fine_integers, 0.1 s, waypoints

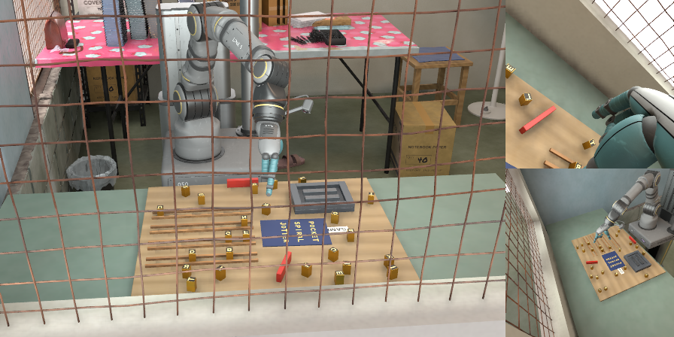R 556 155 173, -1 0 -100, 98 -22 -1, 61, tips 13 -11 103, 13 89 104, 5 37 62. Base. Camera 1625 36 743, -89 7 -45, 8 100 -1
55596,15488,17261,-24479,-19588,94,6072,1273,-1060,10322,1307,8881,10392,502,3664,6246,0,0,0

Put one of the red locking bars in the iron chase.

60088,16160,11620,-24741,-19300,-8,6052,1258,-1031,10331,1384,8896,10429,478,3617,6323,90,-6,2
